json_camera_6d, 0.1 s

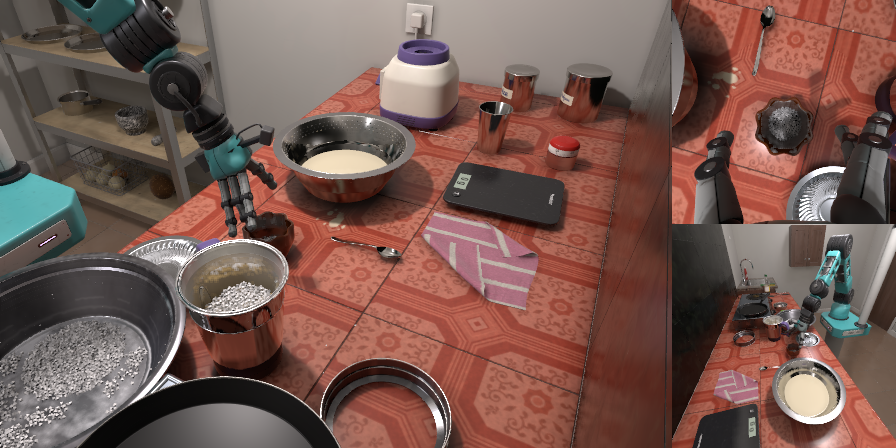R -126 -36 823, 45 76 47, -18 60 -78, 106, tips 0 -62 122, 19 84 111, 0 60 123, -19 82 112. Camera 571, -2 -80 -60
{"arm": {"position": [-0.126, -0.036, 0.823], "rotation": [0.876, -0.265, -0.403, -0.180, 0.595, -0.783], "gripper": 0.106, "thumb": [0.000, -0.062, 0.122], "index": [0.019, 0.084, 0.111], "middle": [0.000, 0.060, 0.123], "ring": [-0.019, 0.082, 0.112]}}

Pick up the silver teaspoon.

{"arm": {"position": [-0.117, -0.037, 0.824], "rotation": [0.900, -0.332, -0.282, -0.033, 0.593, -0.805], "gripper": 0.089, "thumb": [0.000, -0.052, 0.122], "index": [0.019, 0.086, 0.108], "middle": [0.000, 0.050, 0.123], "ring": [-0.019, 0.086, 0.108]}}
